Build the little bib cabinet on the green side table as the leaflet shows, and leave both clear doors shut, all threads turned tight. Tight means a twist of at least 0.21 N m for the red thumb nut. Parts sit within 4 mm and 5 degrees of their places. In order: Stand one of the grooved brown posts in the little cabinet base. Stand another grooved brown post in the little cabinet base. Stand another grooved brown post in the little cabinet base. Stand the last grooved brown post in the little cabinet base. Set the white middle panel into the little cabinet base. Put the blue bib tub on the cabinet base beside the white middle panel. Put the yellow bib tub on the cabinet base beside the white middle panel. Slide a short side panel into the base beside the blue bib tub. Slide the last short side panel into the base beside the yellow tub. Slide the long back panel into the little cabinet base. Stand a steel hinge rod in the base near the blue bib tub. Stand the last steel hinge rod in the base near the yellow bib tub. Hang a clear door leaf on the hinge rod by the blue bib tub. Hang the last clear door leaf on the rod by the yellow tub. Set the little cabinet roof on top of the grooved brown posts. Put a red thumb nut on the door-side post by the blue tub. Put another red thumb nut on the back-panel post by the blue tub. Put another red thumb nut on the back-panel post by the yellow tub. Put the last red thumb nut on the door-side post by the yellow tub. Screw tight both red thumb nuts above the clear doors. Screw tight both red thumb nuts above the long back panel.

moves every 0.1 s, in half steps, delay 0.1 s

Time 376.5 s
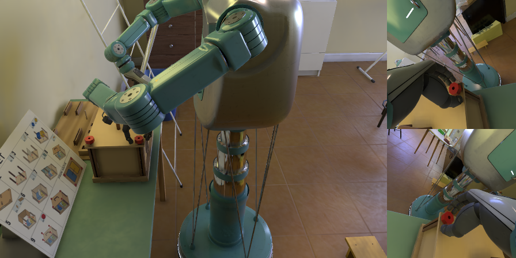C535 R451668544500600500597500475041t515519624i524575625m506575625e463594600 L455668477500600499417500444040t515481624i523425625m506425625e474602413

R498500500500402500500 L500502500500404500500
R500502500502404500500t500502500i500497500m500497500e478488448 L500502500500404500500t500498500i500502500m501502500
R500500500502406502500t501503500i500498500m500499500 L500500500500404500500t500497500i500501500
R500500500500410500500t500501500m500499500 L502498500502410500500t500499500
R500500500500442500500t500503500i500498500m500499500 L502498502504442501500t500498500i500501500m500501500
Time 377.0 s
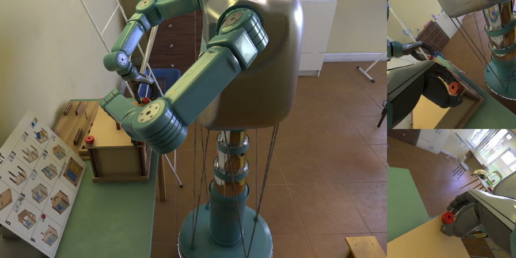C535 R451668544500600500580500560038t515521624i524573625m506574625e457592585 L454669477500600499492499400038t515480624i523426625m507427625e487602396

R500500500500478500500t501507499i499496499m500496499 L502498502502476500500t500493499i500503500m499504499
Rt500501500i500499500m500499500 Lt500499500i501500500m500501500
Rt500498500 Lt500502500i501500500m500499500
hold
hold
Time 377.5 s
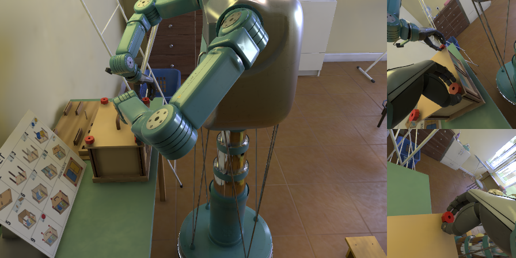C535 R451668544500600500562500578034t515523624i524572625m506572625e456591583 L455668477500600500518500402035t515477624i524427625m507428625e491602393

Li499500500
hold
Rt500501500i500498500m501499500 Lt500499500i500501500m500502500
R502500500500502500500t500504500i500495500m501495500 L500500500500502500500t500496500i500504500m500505500
R502500500500504500500 L500500500500506500500
R500500500500504500500i500495500m500495500 Lt500496500i500504500m500505500
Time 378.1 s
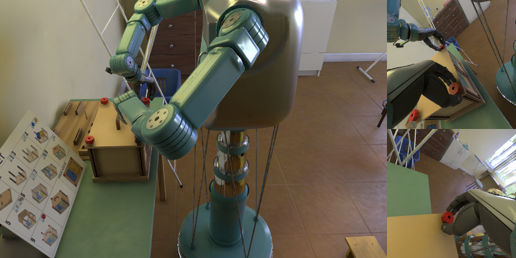C535 R451668544500600500563500578030t515524624i524569625m507570625e456591583 L455668477500600500517500401032t515477624i524430625m507431625e491602393

Rt500503500m500496500 Lt500497500i500504500m500504500
Rt500502500i500499500m500499500 Lt500497500i500504500m500501500
R500500500500502500500t501507499i499497499m499498499 L500500500500502500500t500498500i500501500m500501499
R500500500500530500500t501512497i499495498m499496498 L500502500500530500500t501493498i499502499m500503498
R500502500500566500500i499494498e507506521 L500502498498568500500t501492498m500505498
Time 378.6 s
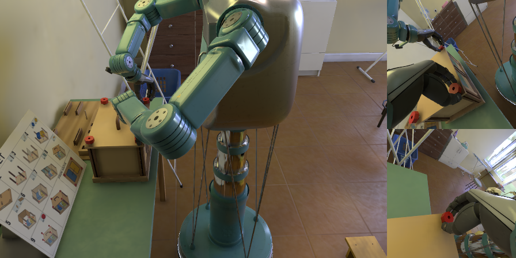C535 R451668544500600500570500571025t515527624i524567625m506566625e456592584 L455668477500600500507500400026t516474624i524433625m507433625e490602394

R500502502500588500500t502512497i499492498m500494498 L498500500500590500500m500504499
R498500502500594500500t502509498i499493499m500495499 L498500502500596498500t499492498i500504499m500505499
R500500500500596500500t503511498 L500500502500598500500t498491498i500505499m500506499
R500500500500596500500i499493498e527504559 L500500502500600500500t498493499m500505499
R500500502498596500500t503512497 L502500500500598500500
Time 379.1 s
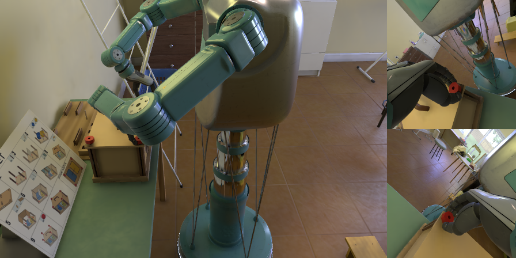C535 R451668544500600500600500503024t514527624i524566625m506565625e460594593 L455668477500600500436500424024t516473624i524434625m507434625e479602405

R500500502498596500500 L500500500500598500500t499492498i500503499
R502500500500596500500e544500572 L500500500500598500500t499490497m500505498
R502500500500594500500 L500500500498598500500t499489497i499504499m500506498
R502500500498568500500 L500500500498598502500
R502500502498530500500t504511498 L500500500500598500500t499491498
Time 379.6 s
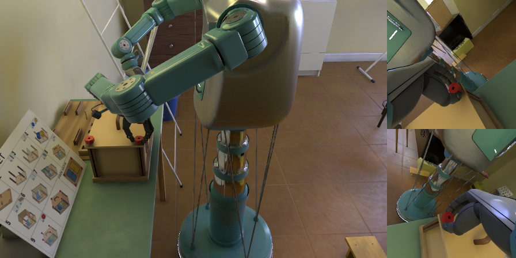C535 R451668544500600500568500427023t513527624i524566625m506565625e470594610 L455668477500600500400500503024t516473624i524434625m507434625e468600425

R502500500500508500500t502505499i499497499m500498499 L500500500500572500500t499496499i500502500m500503499
R502500500500504500500t501500500i500501500m500500499 L500500500500534500500t500501500i501500500m500499500e491490517
Rt501499500m500501500 L500500500500510500500i500499500
Rt501498500i500502500m500502500 Lt500501500i500498500m500498500
R500500500500472502500t501498500i500502500m500502500 L500500500500474500500t500502500i500497500m500498500
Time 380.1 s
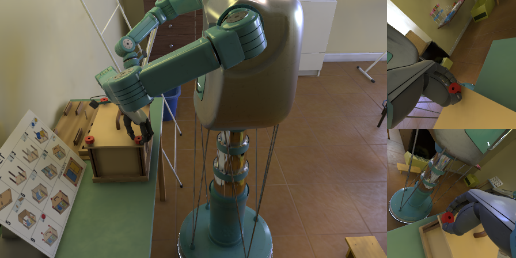C535 R451668544500600500561500421026t513525624i524567625m506567625e473594614 L455668477500600500410500544027t516475624i524433625m507433625e464598433

R500500500500434502500t501496500i500504500m500504500e463498454 L500500500500436502500t500504500i500496500m500496500
R500500498502412500500t501494500i500506500m500508500 L500500498500412500500t499506500i500494500m500493500
R498500498502406500500t501495500 L500500498500406500500
R500500500500406500500t501497500i500504500m500504500 L500500500500406500500m500497500e529510432
R500500500500406500500e464492434 L500500500500406500500
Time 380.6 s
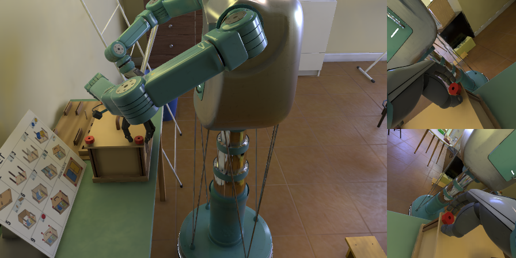C535 R451668544500600499598500482040t514519624i524574625m506575625e463594599 L455668477500600499404500473040t515481624i524426625m507425625e470601420

R500500500502406500500 L500500500500406500500
R498498498502406500500t501502500i500499500 L500500498502406500500t500499501m500502500
R500500498500408500500 L500500498502406500500t500498500
R502500500500408500500t501506500i499497500m500498500e484484459 L500500500500406500500t500500501m500501500e551496433
R500500500500434500500t500501500i500498500m500497500 L502500502500434500500t500498500m500501500
